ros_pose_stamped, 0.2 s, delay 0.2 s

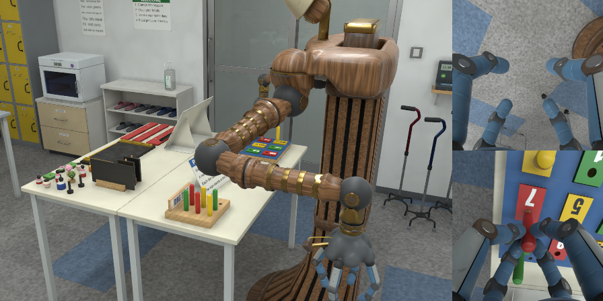R 533 -806 901, 0 0 -100, 56 83 0, 15, tips 0 -17 178, 19 0 178, 0 17 178, -16 0 178. L -225 736 996, 0 0 -100, 97 -23 0, 80, tips 0 49 179, 49 0 179, 0 -50 179, -50 0 179. Base. Camera -312 1719 1755, 37 -85 -37, -92 -40 1
right_pose: {position: {x: 0.5330, y: -0.8064, z: 0.9006}, orientation: {x: 0.295, y: 0.956, z: -0.001, w: 0.001}}
right_gripper: {position: 0.0152}
right_thumb: {thumb_x: 0.0000, thumb_y: -0.0173, thumb_z: 0.1779}
right_index: {index_x: 0.0185, index_y: -0.0004, index_z: 0.1777}
right_middle: {middle_x: -0.0002, middle_y: 0.0175, middle_z: 0.1782}
right_ring: {ring_x: -0.0165, ring_y: -0.0001, ring_z: 0.1779}
left_pose: {position: {x: -0.2251, y: 0.7363, z: 0.9965}, orientation: {x: -0.783, y: -0.622, z: 0.001, w: 0.002}}
left_gripper: {position: 0.0796}
left_thumb: {thumb_x: 0.0000, thumb_y: 0.0495, thumb_z: 0.1790}
left_index: {index_x: 0.0491, index_y: 0.0000, index_z: 0.1788}
left_middle: {middle_x: 0.0000, middle_y: -0.0497, middle_z: 0.1789}
left_ring: {ring_x: -0.0497, ring_y: 0.0000, ring_z: 0.1789}
base: {forward: 0.0000, left: 0.0000, turn_left: 0.000}

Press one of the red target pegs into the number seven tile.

right_pose: {position: {x: 0.5328, y: -0.8073, z: 0.8945}, orientation: {x: 0.295, y: 0.956, z: -0.001, w: 0.001}}
right_gripper: {position: 0.0002}
right_thumb: {thumb_x: 0.0000, thumb_y: 0.0033, thumb_z: 0.1649}
right_index: {index_x: -0.0104, index_y: 0.0006, index_z: 0.1579}
right_middle: {middle_x: 0.0016, middle_y: -0.0126, middle_z: 0.1581}
right_ring: {ring_x: 0.0120, ring_y: -0.0005, ring_z: 0.1585}
left_pose: {position: {x: -0.2251, y: 0.7365, z: 0.9963}, orientation: {x: -0.783, y: -0.622, z: 0.001, w: 0.002}}
left_gripper: {position: 0.0795}
left_thumb: {thumb_x: 0.0000, thumb_y: 0.0493, thumb_z: 0.1796}
left_index: {index_x: 0.0495, index_y: 0.0000, index_z: 0.1789}
left_middle: {middle_x: 0.0000, middle_y: -0.0494, middle_z: 0.1789}
left_ring: {ring_x: -0.0494, ring_y: 0.0000, ring_z: 0.1789}
base: {forward: 0.0000, left: 0.0001, turn_left: 0.000}
